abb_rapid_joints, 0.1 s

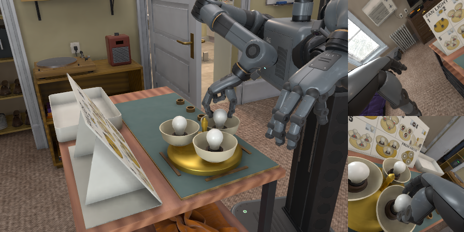R joints 112 16 -87 116 79 -96 143, 378 159 126, 1 1 -100, 93 -36 0, 43, tips 15 16 124, 26 75 124, 6 75 125, -13 42 57. L joints -23 66 64 121 74 -101 21, 351 571 277, 0 0 -100, -94 -35 0, 96, tips 17 13 122, 29 -106 123, 6 -107 125, -18 -107 121. Torso joints 579. Camera 630 1012 518, -11 -90 -41, -99 13 -3
T_ROB_R: MoveAbsJ [112.1,16.1,-87.2,116.3,79.2,-96.3,143.4], vmax, fine, tool0;
T_ROB_R: g_MoveTo 42.8;
T_ROB_R: Set_thumb [14.7,15.6,123.7];
T_ROB_R: Set_index [26.1,75.1,124.3];
T_ROB_R: Set_middle [5.6,74.8,124.7];
T_ROB_R: Set_ring [-13.5,41.8,57.0];
T_ROB_L: MoveAbsJ [-23.4,66.5,64.0,121.2,74.3,-100.6,20.6], vmax, fine, tool0;
T_ROB_L: g_MoveTo 96.0;
T_ROB_L: Set_thumb [16.9,12.7,122.0];
T_ROB_L: Set_index [29.1,-106.0,123.5];
T_ROB_L: Set_middle [5.6,-106.9,124.6];
T_ROB_L: Set_ring [-18.0,-107.0,121.0];
Set_torso [578.8];

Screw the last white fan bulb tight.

T_ROB_R: MoveAbsJ [111.9,16.7,-87.5,117.1,78.2,-95.2,141.8], vmax, fine, tool0;
T_ROB_R: g_MoveTo 46.7;
T_ROB_R: Set_thumb [14.7,14.2,123.7];
T_ROB_R: Set_index [26.1,78.1,124.2];
T_ROB_R: Set_middle [5.6,78.3,124.7];
T_ROB_R: Set_ring [-13.4,42.4,56.4];
